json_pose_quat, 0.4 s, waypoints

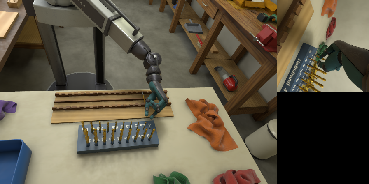R 647 345 894, 63 -61 -49, 66 75 -8, 0, tips 20 37 122, 21 60 122, 6 29 74, -9 26 81, -17 28 71. Base. Camera 988 141 1468, -61 24 -75, 19 97 15
{"arm": {"position": [0.647, 0.345, 0.894], "rotation": [0.459, 0.284, 0.815, -0.212], "gripper": 0.000, "thumb": [0.020, 0.037, 0.122], "index": [0.021, 0.060, 0.122], "middle": [0.006, 0.029, 0.074], "ring": [-0.009, 0.026, 0.081], "little": [-0.017, 0.028, 0.071]}, "base": [0.000, 0.000, 0.000]}

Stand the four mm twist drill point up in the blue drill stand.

{"arm": {"position": [0.603, 0.354, 0.889], "rotation": [0.284, 0.215, 0.922, -0.152], "index": [0.021, 0.061, 0.122], "ring": [-0.009, 0.026, 0.080], "little": [-0.016, 0.028, 0.071]}}
